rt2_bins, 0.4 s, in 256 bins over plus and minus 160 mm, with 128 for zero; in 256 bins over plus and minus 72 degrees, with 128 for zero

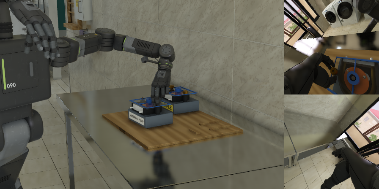R 462 -197 451, 0 0 -100, 100 0 0, 96, tips 15 -12 123, 21 106 124, 4 106 125, -13 107 122, -28 104 102. L 256 568 121, 0 1 -100, -37 93 2, 26, tips 14 -28 124, 24 -68 126, 6 -69 125, -10 -43 56, -22 -41 51. Camera 1436 -937 616, -63 74 -23, 77 64 -2

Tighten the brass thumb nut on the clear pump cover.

0 127 128 128 128 128 128 0 128 128 128 128 128 128 128 128 128 128 128 128 128 128 128 126 127 128 128 127 207 177 129 130 129 128 128 128 128 128 128 128 130 134 128 130 131
